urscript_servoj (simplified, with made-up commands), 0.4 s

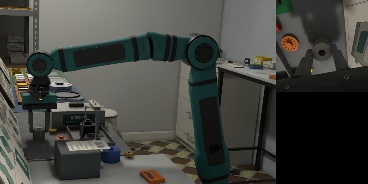R joints 0 6 95 0 79 83, 720 -2 37, 0 0 -100, 99 11 0, 40. Base. Camera 708 1407 465, -22 -95 -20, -98 21 6
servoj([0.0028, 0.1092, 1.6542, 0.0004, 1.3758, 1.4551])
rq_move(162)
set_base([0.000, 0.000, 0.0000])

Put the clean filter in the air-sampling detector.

servoj([0.0013, 0.0989, 1.5443, 0.0001, 1.4963, 1.4569])
rq_move(252)
set_base([0.000, 0.000, 0.0001])
